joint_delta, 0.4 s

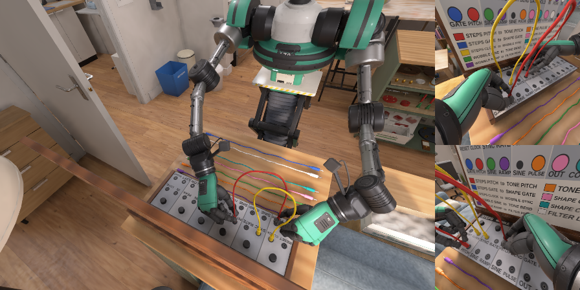R joints 68 11 -64 46 82 -38 27, 677 40 97, -7 65 -76, 99 11 0, 0, tips 15 38 125, 16 55 126, 7 44 74, -10 40 66, -21 39 59. L joints 45 18 -11 63 64 -71 -1, 629 157 96, -14 -63 -76, -97 23 -1, 0, tips 15 -37 124, 16 -56 126, 6 -44 74, -10 -40 66, -21 -39 60. Torso joints 337. Base. Camera 877 145 635, -57 -37 -73, -46 88 -8

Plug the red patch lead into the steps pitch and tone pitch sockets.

R492476511453516507457500t501514495i503487495m500500495r500500496l501501496 L505491498463502515474500t501490496i502510496m500500496r500500495l501500496 B500500500
